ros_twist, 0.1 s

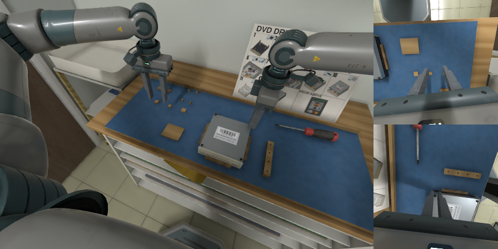R 562 -38 71, -1 0 -100, -100 2 1, 13. L 531 323 94, 1 -1 -100, -10 100 -1, 48. Camera 126 32 510, 59 25 -77, 39 -92 0

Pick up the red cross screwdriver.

right_twist: {linear: {x: -0.114, y: -0.146, z: 0.048}, angular: {x: 0.00, y: 0.00, z: 0.00}}
right_gripper: {position: 0.013}
left_twist: {linear: {x: 0.044, y: -0.230, z: 0.003}, angular: {x: 0.01, y: 0.01, z: 0.62}}
left_gripper: {position: 0.048}
